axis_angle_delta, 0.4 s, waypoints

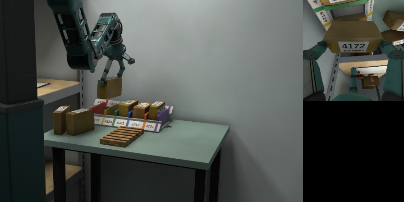R 519 220 191, -7 41 -91, -92 31 22, 119, tips 0 -74 153, 63 37 153, -49 28 156. Base. Camera -704 -906 455, 79 57 -22, 59 -81 2

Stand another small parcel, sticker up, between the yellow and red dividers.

position: 0.4 3.4 -3.2; rotation: 0.08 -0.07 0.99 7.6; gripper: 10.5; thumb: 0.0 1.0 0.2; index: -1.4 -0.8 0.2; middle: 0.0 0.0 0.0
